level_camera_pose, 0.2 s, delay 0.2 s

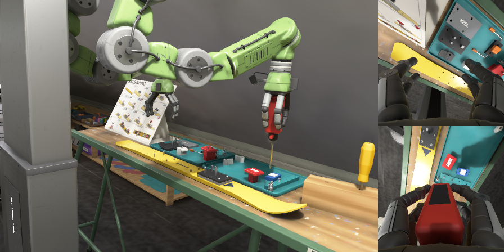R 260 179 959, -1 100 -1, 50 2 87, 35, tips 18 -26 146, 18 25 145, -18 26 146, -18 -24 146. L -105 239 1379, 0 100 0, 94 0 -33, 94, tips 18 55 147, 18 -55 147, -18 -55 147, -18 55 147. Base. Camera 1249, 1 20 98, 100 -4 0
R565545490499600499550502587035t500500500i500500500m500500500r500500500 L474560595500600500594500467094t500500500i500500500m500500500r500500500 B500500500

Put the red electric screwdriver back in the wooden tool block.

R585542471500600499556501583019t500536482i501453472m501451470r501546474 L474560594500600500594500467094i500499500m500499500
